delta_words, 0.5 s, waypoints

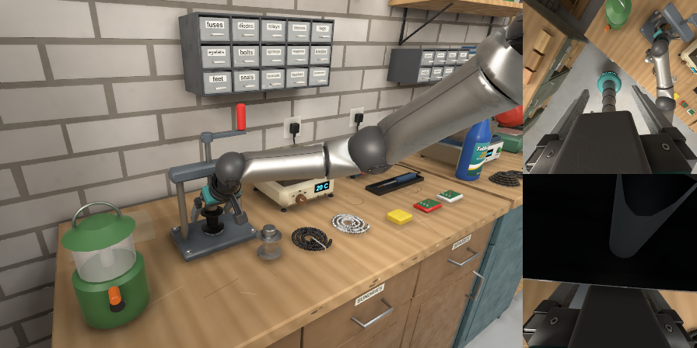R -133 398 681, -33 77 55, 86 -1 52, 80. L -57 -63 320, 0 100 0, 24 0 97, 80. Camera 461, 0 39 92, 100 0 0

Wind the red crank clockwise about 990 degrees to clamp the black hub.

R right 50 up 122 near 49 tipaway 1 ccw 3 tipleft 1 L right 0
